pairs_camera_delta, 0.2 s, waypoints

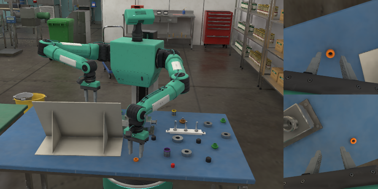R -306 35 1818, -1 94 34, -94 -13 33, 46. L -28 277 1427, -2 94 34, -86 -19 47, 47. Base. Camera 1634, 2 -94 -34

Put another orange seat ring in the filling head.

R: position x=-33 y=+27 z=+35 rotation rx=+0.1 ry=+0.0 rz=+0.2 | L: position x=-1 y=+0 z=+0 | base forward=+0 left=+0 turn_left=+0.0
